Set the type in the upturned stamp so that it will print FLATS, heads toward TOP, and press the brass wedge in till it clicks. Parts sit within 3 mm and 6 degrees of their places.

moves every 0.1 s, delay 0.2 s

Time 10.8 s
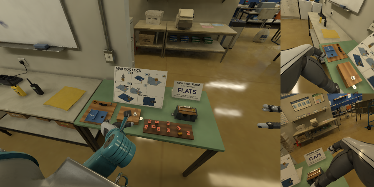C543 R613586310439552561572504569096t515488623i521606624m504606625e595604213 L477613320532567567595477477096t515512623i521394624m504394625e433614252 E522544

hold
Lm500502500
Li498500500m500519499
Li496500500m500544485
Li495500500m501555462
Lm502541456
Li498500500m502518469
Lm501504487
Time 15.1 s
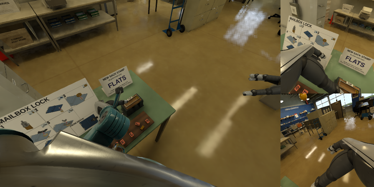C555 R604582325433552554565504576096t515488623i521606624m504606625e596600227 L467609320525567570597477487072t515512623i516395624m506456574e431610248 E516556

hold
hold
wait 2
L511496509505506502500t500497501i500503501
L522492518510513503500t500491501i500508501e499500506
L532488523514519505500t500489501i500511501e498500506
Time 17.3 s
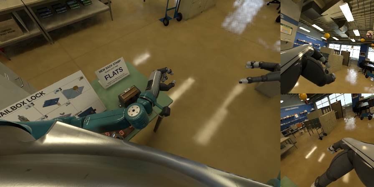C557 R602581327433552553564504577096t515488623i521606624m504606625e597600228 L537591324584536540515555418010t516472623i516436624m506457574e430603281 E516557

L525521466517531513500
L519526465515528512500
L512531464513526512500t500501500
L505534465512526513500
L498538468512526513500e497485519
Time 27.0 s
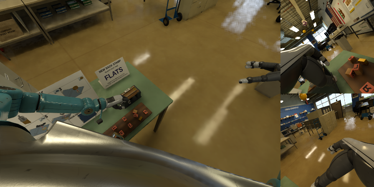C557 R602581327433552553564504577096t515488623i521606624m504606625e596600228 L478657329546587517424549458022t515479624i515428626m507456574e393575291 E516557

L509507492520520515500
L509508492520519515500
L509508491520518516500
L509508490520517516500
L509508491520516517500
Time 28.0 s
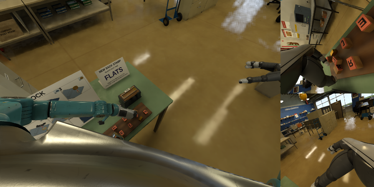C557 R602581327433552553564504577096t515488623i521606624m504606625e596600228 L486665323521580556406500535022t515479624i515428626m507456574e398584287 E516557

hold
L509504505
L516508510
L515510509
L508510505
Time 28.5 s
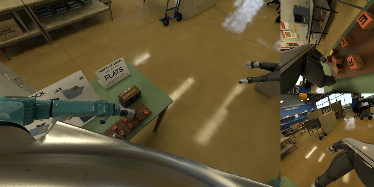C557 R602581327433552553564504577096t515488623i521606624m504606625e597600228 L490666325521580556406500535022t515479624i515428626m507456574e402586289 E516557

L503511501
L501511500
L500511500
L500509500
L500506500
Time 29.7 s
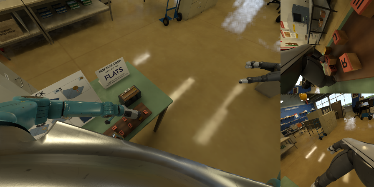C557 R602581327433552553564504577096t515488623i521606624m504606625e596600228 L492674326521580556406500535022t515479624i515428626m507456574e407589291 E516557

Lt500496500i500506500
Lt500496500i500506500
Lt501500500i500503499
Lt501495499i501506498m500500499
Lt501489497i502511496m500500497
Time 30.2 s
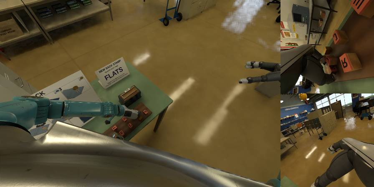C557 R602581327433552553564504577096t515488623i521606624m504606625e596600228 L492674326521580556406500535013t515473625i515435626m507456574e407589291 E516557

Lt501486496i502513496
Lm500500497
L502494500498496501500t501486496m500500497
L504482502494489502500m500500497
L505475503489482502500m500500497
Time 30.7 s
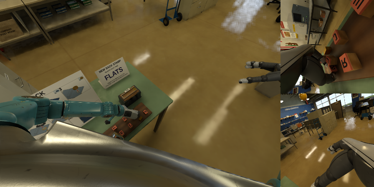C557 R602581327433552553564504577096t515488623i521606624m504606625e596600228 L492674326521580556406500535011t515473624i515437625m507456571e407589291 E516557

L505477505486476502500
L506482507484473502500t501487497m500500497
L506485508483472500500
L506488507484472498500m500500497
L505491507484471497500
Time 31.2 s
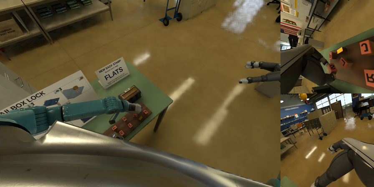C557 R602581327433552553564504577096t515488623i521606624m504606625e597600228 L493664328501591542400500502011t515472624i515437625m507456567e408594283 E516557

L504492507484472495500m500499498
L503493507485472493500
L503494507486472491500
L503496506486472490500
L502497506488472489500
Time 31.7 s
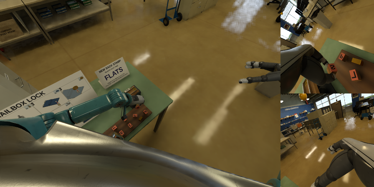C557 R602581327433552553564504577096t515488623i521606624m504606625e596600228 L496659330496600508415501447011t515472624i515437625m507455563e417601276 E516557

L501498505489472488500
L501499505490472486500
L501501504492472485500
L500502503494472485500
L500504503496472484500
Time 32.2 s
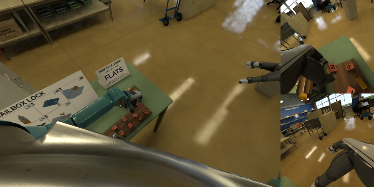C557 R602581327433552553564504577096t515488623i521606624m504606625e597600228 L497658333520597489453500412011t515472624i515437625m507455563e423607266 E516557

L501506503497472484500e519507467
L501509501499472484500e516504471
L501513501501472483500e516503472
L502517501502472483500e524503471
L502522500503476486500e532502474
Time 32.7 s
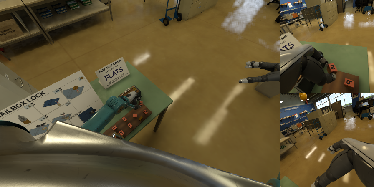C557 R602581327433552553564504577096t515488623i521606624m504606625e596600228 L499660334549587499498500400011t515472624i515437625m507455563e431610253 E516557

L502526499503483490500e533500483
L502522499502491495500e524499492
L502511499
hold
L500500500
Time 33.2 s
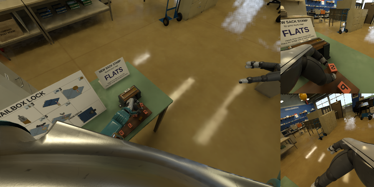C557 R602581327433552553564504577096t515488623i521606624m504606625e596600228 L500671335563574523534500406011t515472624i515437625m507455563e444610242 E516557

hold
L500501500
L500503500
L500505500
L500506500
L500505501e498501504
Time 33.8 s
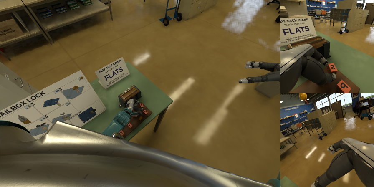C557 R602581327433552553564504577096t515488623i521606624m504606625e596600228 L500672335563574523534500406011t515472624i515437625m507455563e445610242 E516557

L500504501t500487496m500500499e496501505
L498504500
L498503499
hold
hold
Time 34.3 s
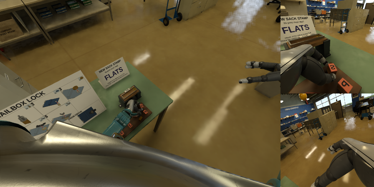C557 R602581327433552553564504577096t515488623i521606624m504606625e597600228 L500674335563574523534500406011t515472624i515437625m507455563e444610244 E516557

Lt500488497i502512497
Lt500495499i501505499
Lt500501500i500500499
Li500499500
Lt500502500i500499500
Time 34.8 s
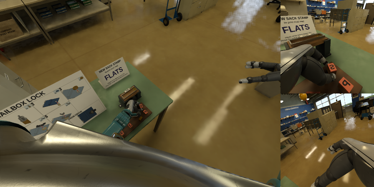C557 R602581327433552553564504577096t515488623i521606624m504606625e597600228 L500675335563574523535500406012t515473624i515436626m507455562e444610244 E516557

Lt500502500i500498500
Lt500504500i500496500
Lt499507500i500492500m500501505
Lt499507500i500492500m500501506
Lt499506501i500494500m499500507
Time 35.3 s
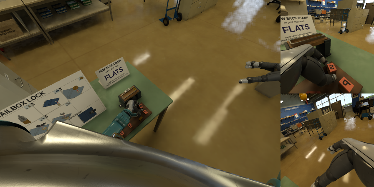C557 R602581327433552553564504577096t515488623i521606624m504606625e597600228 L499675335563574523534500406016t516475624i515433625m507455562e444610244 E516557

Li500499500m499500506
L502498500497500506500t499503501i500502500m500500505e500500503
L504496500494500516500m500501504e500500510
L505494502492500522500t499499500i499500500e501501518
L505493502492500523500t500492499i500504500m500500501e503501525
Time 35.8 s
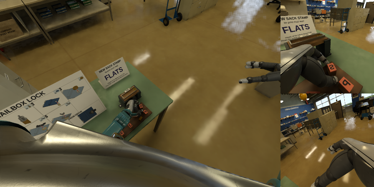C557 R602581327433552553564504577096t515488623i521606624m504606625e597599228 L500674335558579521534499406026t515482625i515427625m506456572e444610246 E516557

L505494501491500524500t500497499i500501500e506500530
L505495502491500524500t500498500e511498534
L504498502491500524500i500499500e517495535
L504499502491499523500e523493533
L503499501493499516500e518494524
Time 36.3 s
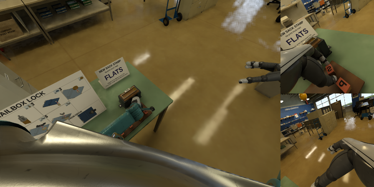C557 R602581327433552553564504577096t515488623i521606624m504606625e597599228 L501672335519598507535500406021t515479624i515428625m506457574e449610261 E516557

L502499500497500507500
hold
hold
L500500500t500498500i500501500
Lt500494500i500505500
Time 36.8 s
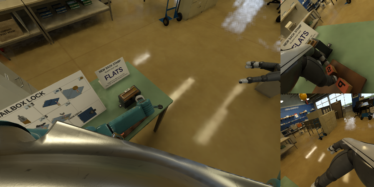C557 R602581327433552553564504577096t515488623i521606624m504606625e596600228 L501672335500600500535500406021t515479625i515428625m506457574e453608267 E516557

hold
Lt500494500i500505500
Lt500495500i500505500
Lt500495500i500505500
Lt500497499i500503499
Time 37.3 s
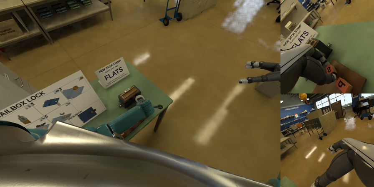C557 R602581327433552553564504577096t515488623i521606624m504606625e597600228 L501672335500600500535500406012t515472625i515433626m506457574e453608267 E516557

Lt501492497i501508497m500500498
Lt501487496i502512496m500500497
L498491501500506500500i502512496m500500497
L495479503500514500500m500500497e476501504
L492475504500523500500i501512497m500500497e460499513
L490478505499529500500m500500497e455497514
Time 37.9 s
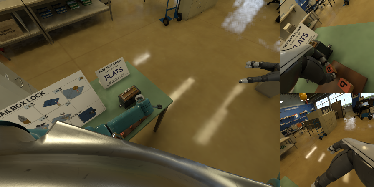C557 R602581327433552553564504577096t515488623i521606624m504606625e596600228 L500668336500600500526500403010t515471624i516435625m507456571e448608267 E516557

L489482505499532500500m500500497e457494512
L490484505500533500500
L490486505500533499500m500500497
L489488506499533499500
L488488507499533500500m500500497
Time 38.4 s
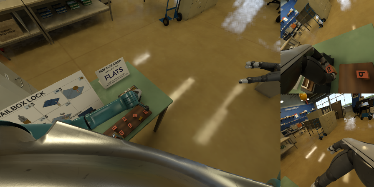C557 R602581327433552553564504577096t515488623i521606624m504606625e596600228 L496659338500600500475500403010t515471624i515435625m507456567e430606273 E516557

L489489506500533500500
L489490505499533499500
L489491505499534499500m500499499
L488492507499533499500
L488493507499533500500
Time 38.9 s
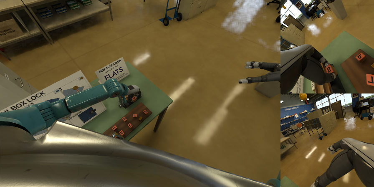C557 R602581327433552553564504577096t515488623i521606624m504606625e596600228 L489653341500600500420500440010t515471624i515435625m507456563e410591289 E516557

L489493507499533500500
L489493507499533499500
L489493506499533499500
L490494506500533499500
L490495506500533500500
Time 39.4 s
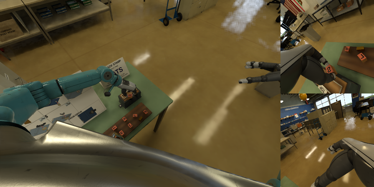C557 R602581327433552553564504577096t515488623i521606624m504606625e596600228 L483649344500600499400500496011t515471624i515435625m507455563e408580301 E516557

L490496505500533500500
L490498505500534500500
L489499505500534500500
L490504505500531500500
L491510504500528501500
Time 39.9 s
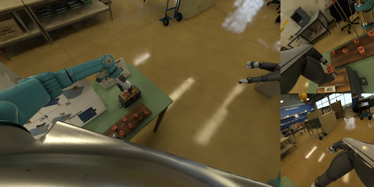C557 R602581327433552553564504577096t515488623i521606624m504606625e596600228 L478648346501600499416501554011t515471624i515435625m507455563e420578309 E516557

L494509503500519501500
L497504502
L498501500501502501500
hold
hold
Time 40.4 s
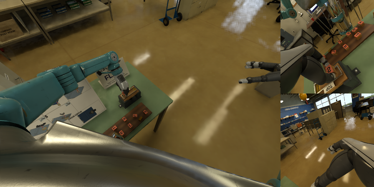C557 R602581327433552553564504577096t515488623i521606624m504606625e596600228 L475651348500600499434501575011t515471624i515435625m507455563e430577312 E516557

hold
L500502500
L499503499
L498504499
L499505500
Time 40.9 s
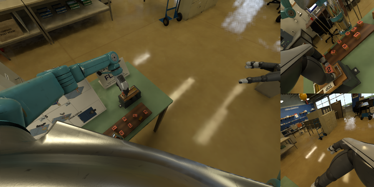C557 R602581327433552553564504577096t515488623i521606624m504606625e596600228 L475651348500600500435500576011t515471624i515435625m507455563e430577312 E516557

L500506500500501500500
L500506500
L500505500
L499504499
L498503499
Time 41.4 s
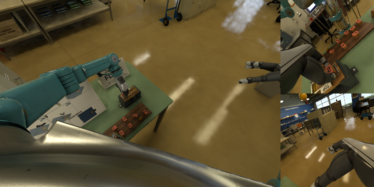C557 R602581327433552553564504577096t515488623i521606624m504606625e596600228 L474654347500600500435500576011t515471624i515435625m507455563e431578312 E516557

L498502498
hold
L499501499
hold
hold
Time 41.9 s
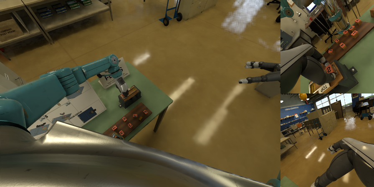C557 R602581327433552553564504577096t515488623i521606624m504606625e596600228 L474655347500600500435500576011t515471624i515435625m507455563e431578312 E516557

Lt501488497i502511497
Lt500495499i501505499
Lt500501500i500499500
Lt500501500
Lt500502500i500498500
Lt500502500i500498500
Lt500504500i500496500
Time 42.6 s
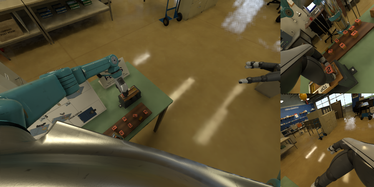C557 R602581327433552553564504577096t515488623i521606624m504606625e596600228 L473655347500600500435500576014t514473624i515433625m507455563e431578312 E516557

Lt501505500i500496500m500501505
Lm500502507
Li500498500m500501508
L500499500m500500506
L500490499500498500500m499499504
L499477495500495500500
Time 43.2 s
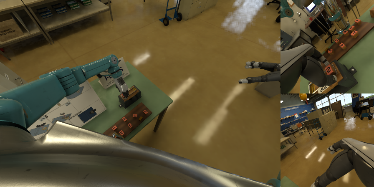C557 R602581327433552553564504577096t515488623i521606624m504606625e596600228 L473655347500600500435500576020t515478624i515428625m507457571e431578312 E516557

L496472486500487500500m500500502
L492474474500477499500m500500501e439494479
L490484466500470499500
L490494462500467499500
L491503461499467499500
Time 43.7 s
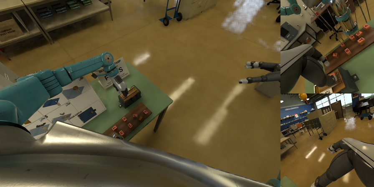C557 R602581327433552553564504577096t515488623i521606624m504606625e596600228 L472645341500600501422499563021t515478624i515427625m506457574e413576307 E516557

L491508462499466499500
L491513462500466499500
L491515462500467499500
L491517462499468499500
L492518463499469499500
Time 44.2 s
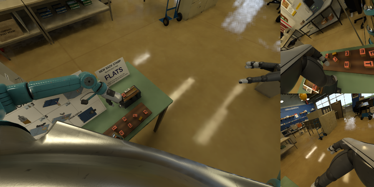C557 R602581327433552553564504577096t515488623i521606624m504606625e596600228 L466647319499600501400499500021t515478624i515427625m506457574e386571285 E516557

L493520464500469499500
L493522465500469499500
L492524469500471500500
L492523476501477501500
L494518484501484501500
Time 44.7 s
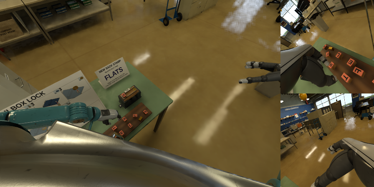C557 R602581327433552553564504577096t515488623i521606624m504606625e596600228 L463656301501600500413501451021t515478624i515427625m506457574e381576267 E516557

L497510493500492501500
L498504498
hold
hold
hold
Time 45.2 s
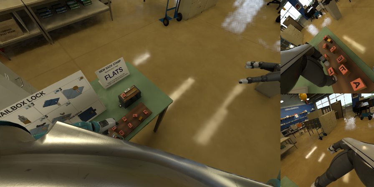C557 R602581327433552553564504577096t515488623i521606624m504606625e596600228 L460663294501600500427500431021t515478624i515427625m506457574e384582250 E516557

L502508509
L503517518
L503518516
L502515507
L500511502
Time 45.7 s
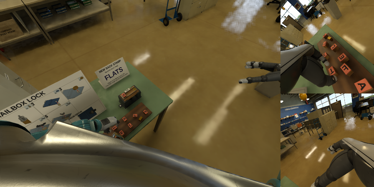C557 R602581327433552553564504577096t515488623i521606624m504606625e596600228 L461669299500600500427500432021t515478624i515427625m506457574e387586253 E516557

L500506500
L500503500
hold
hold
hold
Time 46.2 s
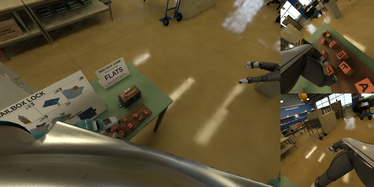C557 R602581327433552553564504577096t515488623i521606624m504606625e596600228 L461672300500600500427500432021t515478624i515427625m506457574e388587253 E516557

Lt500495500i500505500
hold
Lt500495500i500505500
Lt500496500i500505500
Lt500496500i500505500
Lt500496500i500505500
Lt500497499i500504499
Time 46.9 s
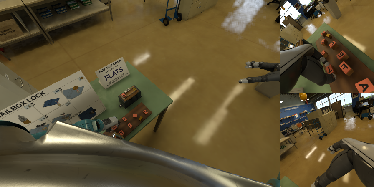C557 R602581327433552553564504577096t515488623i521606624m504606625e596600228 L461672300500600500427500432012t515472624i515433626m506457574e388587253 E516557

Lt500492498i501508498m500500498
Lt501488496i502513496m500500497
Lt501487496m500500497
L501493502500502500500t501486496i502514496m500500497
L502481506500506500500m500500497
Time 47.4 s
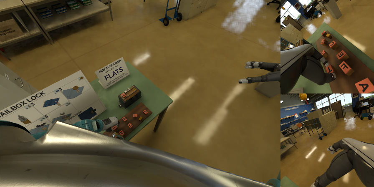C557 R602581327433552553564504577096t515488623i521606624m504606625e596600228 L461672300500600500427500432010t515471624i515435625m506456571e388587253 E516557

L505471514500512500500m500500497
L509465522500520500500m500500497
L510464529500526501500e494472555
L510465533500529501500m500500497e500474552
L511468534499531500500e507478547
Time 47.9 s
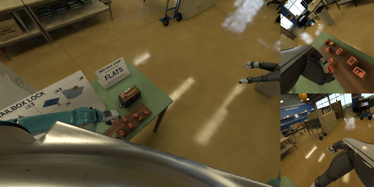C557 R602581327433552553564504577096t515488623i521606624m504606625e596600228 L464658308499600501411500454010t515471624i515435625m506456567e384577272 E516557

L511471535499532500500m500500497e514485542
L512474536499532500500e520494537
L513477536499532500500e526502533
L513480535499532499500m500499499
L513484535500532499500
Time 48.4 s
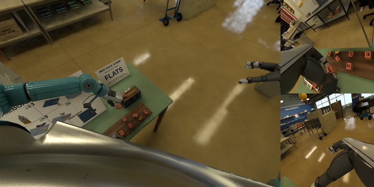C557 R602581327433552553564504577096t515488623i521606624m504606625e596600228 L470643326499600501400498510010t515471624i515435625m506456563e392572293 E516557

L512489535500532500500
L512495535500532501500
L511506532500530501500
L510519528500526500500
L507527520501519501500
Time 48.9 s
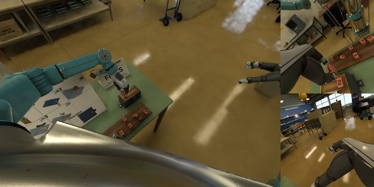C557 R602581327433552553564504577096t515488623i521606624m504606625e596600228 L476638343500600500419500558010t515471624i515435625m506455563e411574307 E516557

L503528511501510501500
L500522504501504501500
L499512501
hold
L500501500501500501500
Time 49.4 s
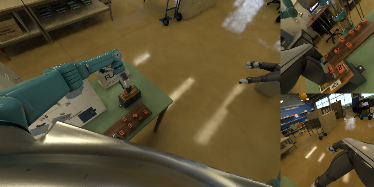C557 R602581327433552553564504577096t515488623i521606624m504606625e596600228 L479650350500600500435500576010t515471624i515435625m506455563e436575314 E516557

hold
hold
L499501500
L497503500499499499500
L496504500498499498500
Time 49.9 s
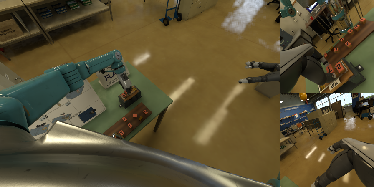C557 R602581327433552553564504577096t515488623i521606624m504606625e596600228 L478650350499600501435499576010t515471624i515435625m506455563e436575314 E516557

L498505500
L499505500
L500505500
L500506500
L500505500
